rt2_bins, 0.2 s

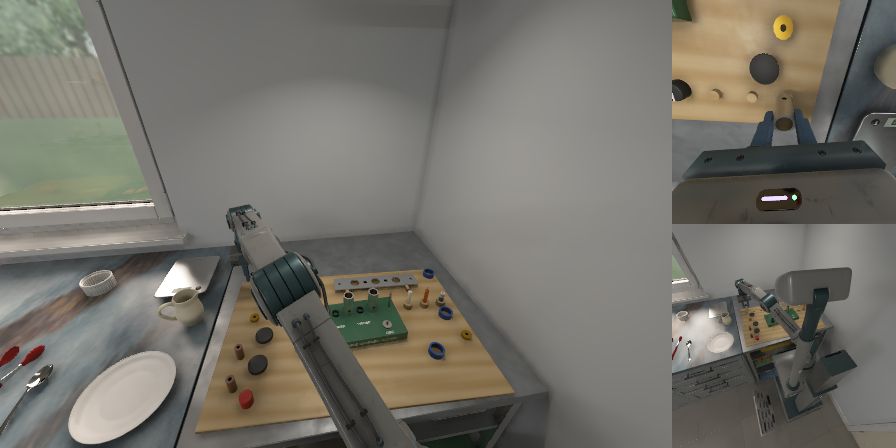R 686 310 994, 9 2 -100, -13 99 1, 29. Base. Camera 14 138 1539, 87 -13 -48, -14 -99 0

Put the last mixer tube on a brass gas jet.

0 109 101 143 128 128 131 252 128 128 128
